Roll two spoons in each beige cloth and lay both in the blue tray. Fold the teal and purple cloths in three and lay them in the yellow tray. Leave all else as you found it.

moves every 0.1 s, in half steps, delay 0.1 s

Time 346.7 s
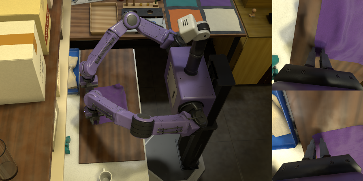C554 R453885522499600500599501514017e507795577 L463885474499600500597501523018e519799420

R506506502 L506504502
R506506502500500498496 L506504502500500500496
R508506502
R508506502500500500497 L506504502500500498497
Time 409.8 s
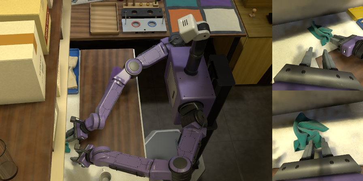C554 R426885448424564488484499599024e511831524 L444866416438571533547500588034e557809376

R498506506498500498496
R498506506498500498496
R498506506500500498496
R498506506500500498496
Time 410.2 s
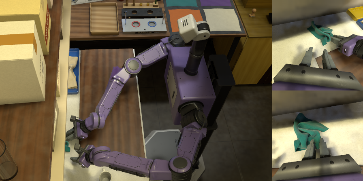C554 R426885449424564488484500599016e510830526 L444866416438571533547500588034e557809376

R498506504500500500496e496506506
R498506504500500500496e497506508
R498506504500500498497
R498506506500500498497
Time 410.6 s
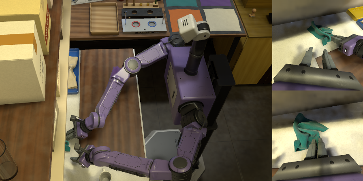C554 R426885450424564488484500599008e509831526 L444866416438571533547500588034e557809376

hold
hold
hold
hold
R498506504500500498497
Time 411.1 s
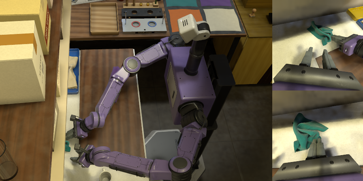C554 R426885450424564488484500599004e509830527 L444866416438571533547500588034e557809376

hold
hold
R500506502
hold
R500506502500502500505
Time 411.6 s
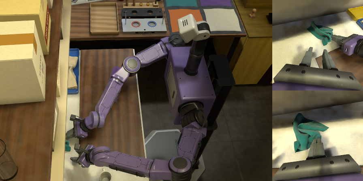C554 R426885450424564488484500599003e509830527 L444866416438571533547500588034e557809376

hold
hold
R500506500500500498500
hold
hold
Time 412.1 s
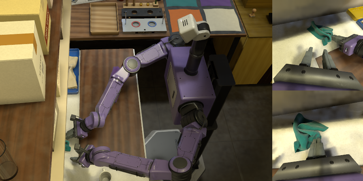C554 R426885450424564488484500599003e509830527 L444866416438571533547500588034e557809376

hold
R502492504500496498500
R505480510502490496500
R509470515502486496500
R512464525502484496500
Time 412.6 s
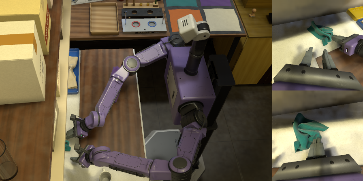C554 R426884451425565486482500598003e507828531 L443866415438571533547500588034e557809376

R518468535502484496500 L500498502
R521472547502484496500e469464586
R522478559502484496500
R522480569500484496500
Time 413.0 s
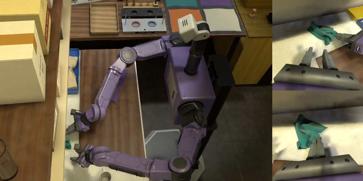C554 R429879456427566481473499596003e502821543 L443866416438571533547500588034e557809376

R523486575500484494500
R523490575502484494500e486476599
R523496573502484494500
R520498569502482496500
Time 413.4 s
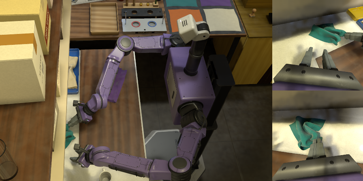C554 R432877467431568475465500594003e499817558 L443866416438571533547500588034e557809376

R518500565502484496500
R516500559502484496500
R513500551502484496500
R511502543502484496500
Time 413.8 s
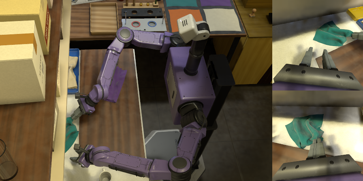C554 R435877477435569469457500590003e500815570 L443866416438571533547500588034e557809376

R508502530
hold
R502500506
R500500502500498500500
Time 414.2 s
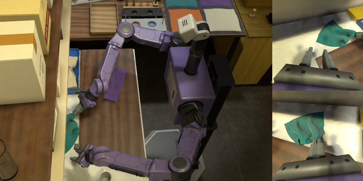C554 R436877482438571466452500588003e500814575 L443866416438571533547500588034e557809376

hold
hold
hold
hold
